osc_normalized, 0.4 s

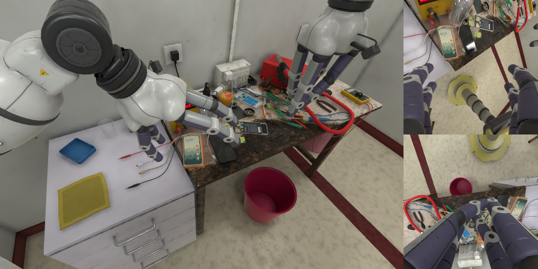R 675 0 1038, 0 0 -100, -41 91 0, 0, tips 30 36 226, 29 59 252, -29 14 248, -29 -15 248. L 504 326 991, 22 -43 -87, -2 -90 44, 202, tips 29 117 235, 29 -117 235, -29 -117 234, -29 117 235. Camera 146 267 1400, 68 6 -73, 10 -99 1

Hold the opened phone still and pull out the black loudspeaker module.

[0.000, 0.000, 0.000, 0.000, 0.000, 0.000, 1.00, 0.000, -0.019, 0.017, 0.000, -0.028, -0.016, 0.000, 0.000, 0.000, 0.000, 0.000, 0.000, -0.021, -0.050, 0.008, 0.024, -0.009, -0.019, -1.00, 0.000, 0.000, 0.000, 0.000, 0.000, 0.000, 0.000, 0.000, 0.000, 0.000, 0.000, 0.000]
